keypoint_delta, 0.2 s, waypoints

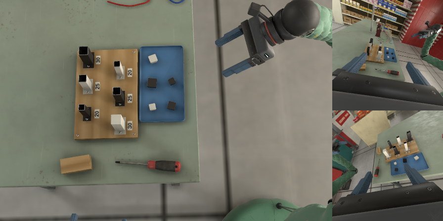R 118 1000 418, -81 53 -25, -12 26 96, 89. L -188 1000 7, 12 24 96, 99 -8 -10, 110. Camera 2086, -3 96 27, 100 3 0

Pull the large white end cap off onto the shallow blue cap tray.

R449498477507523513512512501 L500500499500500501500500501
